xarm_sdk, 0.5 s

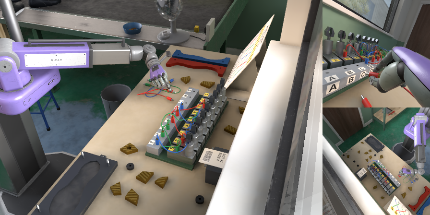R 675 293 77, 60 -25 -76, 30 -81 50, 0, tips 15 37 122, 16 60 122, 7 33 72, -8 29 66, -17 31 58. Base. Camera 1186 -884 962, -34 72 -61, 92 40 -4
arm.set_servo_cartesian([675.4, 293.1, 76.6, 146.8, -24.2, 35.4])
arm.set_gripper_position(0)
arm.move_thumb(15.2, 36.5, 121.7)
arm.move_index(16.0, 60.3, 121.9)
arm.move_middle(6.9, 33.0, 71.9)
arm.move_ring(-7.7, 29.2, 65.6)
arm.move_little(-16.8, 30.6, 58.1)
base.move(0.0, 0.0, 0.0)

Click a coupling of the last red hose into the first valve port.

arm.set_servo_cartesian([698.3, 311.3, 95.4, 140.8, -2.2, 60.1])
arm.move_thumb(16.7, 52.1, 115.6)
arm.move_index(18.0, 45.9, 117.9)
arm.move_middle(6.8, 32.9, 70.9)
arm.move_ring(-8.0, 29.4, 63.7)
arm.move_little(-16.9, 30.6, 56.9)
base.move(0.1, -0.1, 0.0)
